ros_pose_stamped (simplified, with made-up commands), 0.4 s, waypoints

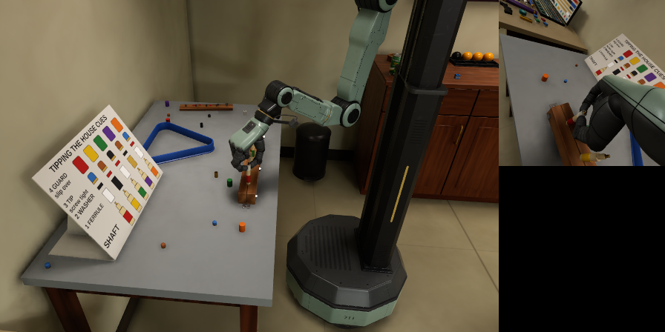R 459 346 100, 2 2 -100, 78 62 3, 2, tips 22 39 128, 25 66 131, 8 54 76, -14 52 67. Base. Camera 345 1323 767, 9 -83 -55, -99 -11 1
pose: {position: {x: 0.4588, y: 0.3464, z: 0.1001}, orientation: {x: 0.434, y: 0.901, z: 0.015, w: 0.007}}
gripper: {position: 0.0016}
thumb: {thumb_x: 0.0224, thumb_y: 0.0393, thumb_z: 0.1280}
index: {index_x: 0.0249, index_y: 0.0661, index_z: 0.1307}
middle: {middle_x: 0.0080, middle_y: 0.0538, middle_z: 0.0760}
ring: {ring_x: -0.0136, ring_y: 0.0522, ring_z: 0.0670}
base: {forward: 0.0000, left: 0.0000, turn_left: 0.000}

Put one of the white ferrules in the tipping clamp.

pose: {position: {x: 0.4588, y: 0.3464, z: 0.0990}, orientation: {x: 0.433, y: 0.901, z: 0.015, w: 0.007}}
gripper: {position: 0.0047}
thumb: {thumb_x: 0.0224, thumb_y: 0.0379, thumb_z: 0.1282}
index: {index_x: 0.0249, index_y: 0.0675, index_z: 0.1308}
middle: {middle_x: 0.0081, middle_y: 0.0530, middle_z: 0.0767}
ring: {ring_x: -0.0135, ring_y: 0.0523, ring_z: 0.0671}
